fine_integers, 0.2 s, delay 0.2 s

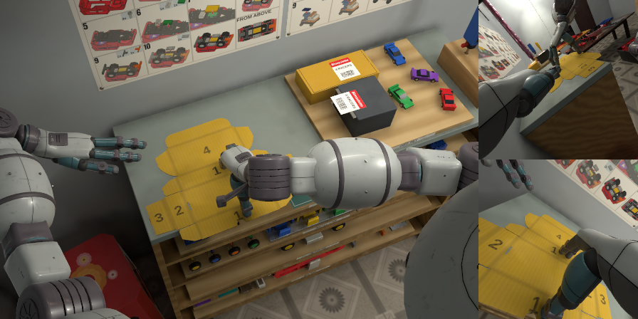R 661 96 819, 3 0 -100, 100 7 3, 119, tips 22 -10 152, 30 130 154, 6 130 154. L 792 410 826, -1 -27 -96, 7 96 -27, 34, tips 72 -128 92, 38 -174 124, 6 -189 126. Base. Camera 62 267 1863, 53 -16 -83, -28 -96 0
66055,9574,81891,21207,22835,369,11900,2208,-955,15180,2993,12963,15359,585,13015,15423,79241,41034,82638,-1124,-31063,4295,3371,7213,-12761,9222,3755,-17405,12381,635,-18939,12576,0,0,0

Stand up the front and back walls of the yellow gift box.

65716,9776,82720,19829,22249,2488,11655,2145,-794,15233,2996,12954,15362,577,12693,15504,79287,41180,79856,-989,-31080,4297,3376,7283,-12795,9237,3741,-17715,11992,632,-18937,12579,4,-15,0
